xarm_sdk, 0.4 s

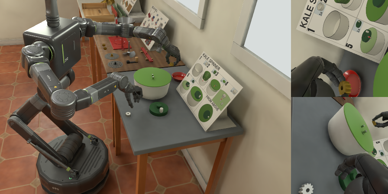R 472 -51 884, 26 -4 -97, 16 99 0, 41, tips 15 18 124, 24 74 126, 6 75 125, -10 40 66, -21 39 59. L 605 349 959, -6 30 -95, -99 -11 3, 22, tips 15 -27 124, 24 -66 126, 6 -64 125, -10 -41 58, -22 -41 52. Base. Camera 771 -1119 1709, -18 80 -58, 97 25 5
right.set_servo_cartesian([471.7, -51.3, 883.8, 179.8, 15.0, 170.5])
right.set_gripper_position(365)
right.move_thumb(15.1, 18.4, 124.2)
right.move_index(23.7, 74.2, 125.5)
right.move_middle(6.1, 75.0, 125.1)
right.move_ring(-9.8, 40.0, 66.1)
right.move_little(-20.9, 39.4, 59.3)
left.set_servo_cartesian([605.3, 349.1, 958.9, 178.1, 17.9, -84.5])
left.set_gripper_position(199)
left.move_thumb(15.3, -27.4, 124.2)
left.move_index(23.7, -65.6, 125.7)
left.move_middle(6.0, -64.1, 125.5)
left.move_ring(-10.4, -41.3, 57.9)
left.move_little(-21.8, -41.5, 52.2)
base.move(0.0, 0.0, 0.0)

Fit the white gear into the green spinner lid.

right.set_servo_cartesian([447.6, -68.3, 862.4, 180.2, 14.0, 172.0])
right.set_gripper_position(364)
right.move_thumb(15.2, 18.3, 124.2)
right.move_index(23.7, 74.1, 125.6)
right.move_middle(6.0, 75.0, 125.1)
right.move_ring(-9.9, 39.8, 65.4)
right.move_little(-21.4, 39.1, 59.1)
left.set_servo_cartesian([650.6, 417.3, 897.7, 177.6, 16.5, -75.9])
left.set_gripper_position(66)
left.move_thumb(16.1, -36.2, 122.4)
left.move_index(23.6, -60.4, 124.5)
left.move_middle(5.9, -61.1, 124.1)
left.move_ring(-10.6, -41.5, 57.8)
left.move_little(-21.5, -41.5, 52.1)
